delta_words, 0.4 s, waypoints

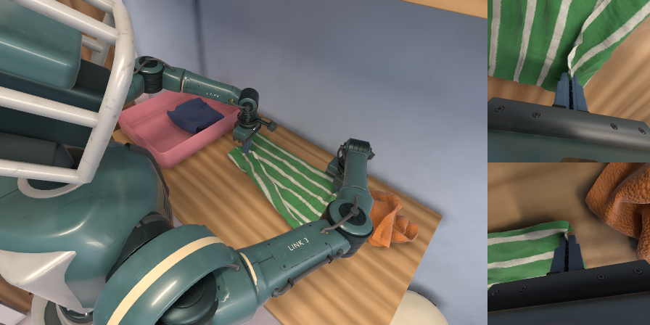R 333 694 541, 8 99 12, 72 3 -70, 3. L 22 655 693, 0 100 1, -54 1 -84, 3. Base. Camera 1475, 1 72 69, 100 -2 0

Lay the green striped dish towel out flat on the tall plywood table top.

R right 0 close 3 L left 26 up 21 near 14 tipnear 1 cw 13 tipleft 1 close 1 B500500500
